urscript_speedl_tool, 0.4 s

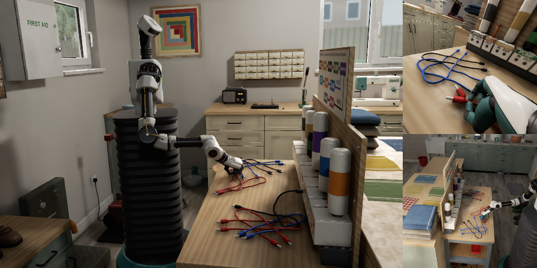R 153 592 1642, 9 93 35, 99 -12 8, 0, tips 18 38 106, 19 54 109, 6 43 65, -10 41 58, -21 41 53. Base. Camera 593, -1 22 98, 100 4 0

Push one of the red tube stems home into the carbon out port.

speedl(in_tool([0.017, 0.006, -0.051, 0.00, 0.00, 0.00]), a=5)
rq_move(253)
set_thumb([0.000, 0.000, 0.000])
set_index([0.000, 0.000, 0.000])
set_middle([0.000, 0.005, -0.003])
set_ring([0.000, 0.001, -0.003])
set_little([-0.001, 0.001, -0.002])
set_base([0.000, 0.000, 0.000])
